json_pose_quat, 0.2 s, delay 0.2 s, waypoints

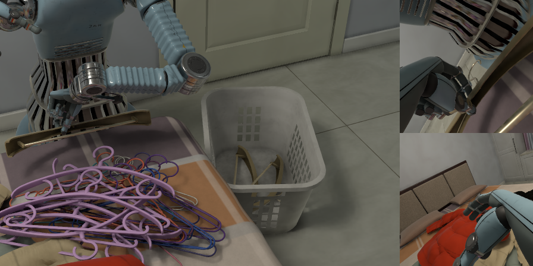R 621 -230 949, 68 57 -45, 66 -75 3, 108, tips 16 23 126, 25 155 127, 7 155 127, -11 156 122, -28 156 103. L 388 -122 527, 27 -41 -87, 96 10 25, 10, tips 16 -75 126, 25 -103 127, 6 -101 127, -10 -62 61, -21 -61 54. Camera 1842 -343 1606, -72 32 -61, 40 92 1
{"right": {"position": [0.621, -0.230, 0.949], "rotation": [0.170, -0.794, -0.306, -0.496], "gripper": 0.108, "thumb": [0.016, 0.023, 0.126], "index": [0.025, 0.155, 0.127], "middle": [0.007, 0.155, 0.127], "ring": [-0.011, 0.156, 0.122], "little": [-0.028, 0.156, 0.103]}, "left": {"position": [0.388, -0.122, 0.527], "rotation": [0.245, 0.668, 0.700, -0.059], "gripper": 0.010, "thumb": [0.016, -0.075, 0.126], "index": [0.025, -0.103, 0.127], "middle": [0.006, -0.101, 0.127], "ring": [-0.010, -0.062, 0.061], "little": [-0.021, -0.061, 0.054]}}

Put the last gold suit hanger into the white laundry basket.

{"right": {"position": [0.621, -0.230, 0.948], "rotation": [0.170, -0.795, -0.307, -0.495]}, "left": {"position": [0.387, -0.121, 0.542], "rotation": [0.243, 0.664, 0.705, -0.061], "gripper": 0.000, "thumb": [0.017, -0.086, 0.122], "index": [0.024, -0.096, 0.125], "middle": [0.006, -0.094, 0.124], "ring": [-0.010, -0.065, 0.058], "little": [-0.021, -0.062, 0.052]}}
